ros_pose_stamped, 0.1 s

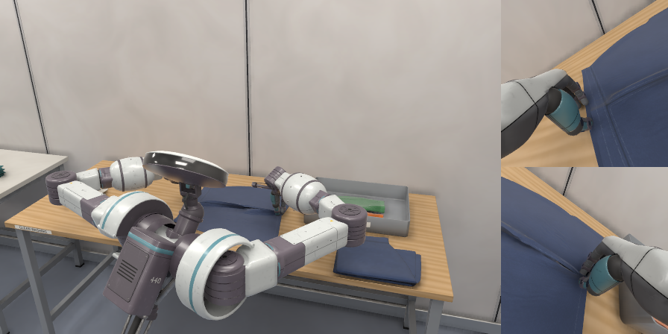R 823 161 820, 2 1 -100, 91 42 2, 0, tips 23 50 151, 30 71 154, 6 69 152. L 641 576 821, 4 1 -100, -86 -51 -4, 33, tips 22 -32 153, 30 -84 154, 6 -86 154. Base. Camera -570 -907 1799, 69 61 -40, 66 -75 -2
right_pose: {position: {x: 0.8234, y: 0.1614, z: 0.8199}, orientation: {x: 0.541, y: 0.841, z: 0.008, w: 0.004}}
right_gripper: {position: 0.0000}
right_thumb: {thumb_x: 0.0227, thumb_y: 0.0500, thumb_z: 0.1511}
right_index: {index_x: 0.0297, index_y: 0.0705, index_z: 0.1536}
right_middle: {middle_x: 0.0062, middle_y: 0.0694, middle_z: 0.1524}
left_pose: {position: {x: 0.6413, y: 0.5756, z: 0.8214}, orientation: {x: -0.868, y: 0.497, z: -0.013, w: 0.014}}
left_gripper: {position: 0.0326}
left_thumb: {thumb_x: 0.0215, thumb_y: -0.0320, thumb_z: 0.1526}
left_index: {index_x: 0.0299, index_y: -0.0840, index_z: 0.1541}
left_middle: {middle_x: 0.0055, middle_y: -0.0861, middle_z: 0.1541}
base: {forward: 0.0000, left: 0.0000, turn_left: 0.000}

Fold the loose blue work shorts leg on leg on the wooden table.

right_pose: {position: {x: 0.8235, y: 0.1612, z: 0.8153}, orientation: {x: 0.540, y: 0.841, z: 0.006, w: 0.003}}
right_thumb: {thumb_x: 0.0234, thumb_y: 0.0590, thumb_z: 0.1480}
right_index: {index_x: 0.0294, index_y: 0.0619, index_z: 0.1505}
right_middle: {middle_x: 0.0062, middle_y: 0.0684, middle_z: 0.1521}
left_pose: {position: {x: 0.6419, y: 0.5761, z: 0.8188}, orientation: {x: -0.868, y: 0.497, z: -0.013, w: 0.016}}
left_gripper: {position: 0.0204}
left_thumb: {thumb_x: 0.0225, thumb_y: -0.0430, thumb_z: 0.1505}
left_index: {index_x: 0.0299, index_y: -0.0780, index_z: 0.1531}
left_middle: {middle_x: 0.0055, middle_y: -0.0821, middle_z: 0.1531}
base: {forward: 0.0001, left: -0.0002, turn_left: 0.000}
